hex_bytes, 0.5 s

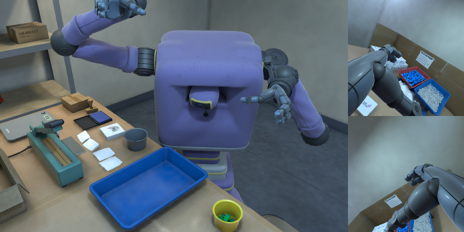R -130 128 746, 43 12 -90, -89 -12 -44, 83, tips 17 -11 104, 26 92 107, 7 92 107. L 209 345 628, -87 30 -40, -37 14 92, 83, tips 17 31 90, 26 -113 92, 7 -113 92. Camera 704, 0 50 87, 100 0 0

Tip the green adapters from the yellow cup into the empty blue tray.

80080080180080080000080080080080080080080080080026F82F9576E85BC7C3000800800800800800800800800800
